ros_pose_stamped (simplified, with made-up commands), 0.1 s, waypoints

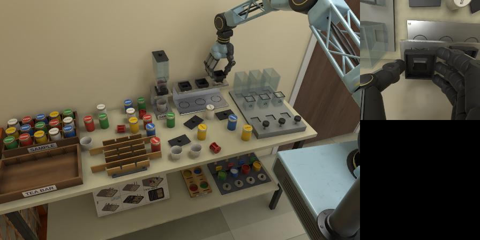R 916 148 182, 3 0 -100, -11 99 0, 53, tips 0 -39 176, 30 37 178, 0 37 178, -30 37 178. Base. Camera -281 600 962, 73 -15 -66, -19 -98 1
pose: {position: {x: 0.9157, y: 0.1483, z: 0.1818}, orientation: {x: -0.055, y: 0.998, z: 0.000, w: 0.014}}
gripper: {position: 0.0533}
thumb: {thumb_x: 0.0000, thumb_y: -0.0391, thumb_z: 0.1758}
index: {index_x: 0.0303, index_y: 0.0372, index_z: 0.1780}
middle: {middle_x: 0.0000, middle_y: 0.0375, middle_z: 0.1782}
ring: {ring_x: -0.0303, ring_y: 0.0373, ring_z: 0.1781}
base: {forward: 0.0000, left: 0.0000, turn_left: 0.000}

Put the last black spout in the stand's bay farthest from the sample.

pose: {position: {x: 0.9159, y: 0.1485, z: 0.1755}, orientation: {x: -0.055, y: 0.998, z: 0.000, w: 0.015}}
gripper: {position: 0.0392}
thumb: {thumb_x: 0.0000, thumb_y: -0.0294, thumb_z: 0.1740}
index: {index_x: 0.0303, index_y: 0.0314, index_z: 0.1770}
middle: {middle_x: 0.0000, middle_y: 0.0309, middle_z: 0.1772}
ring: {ring_x: -0.0303, ring_y: 0.0314, ring_z: 0.1771}
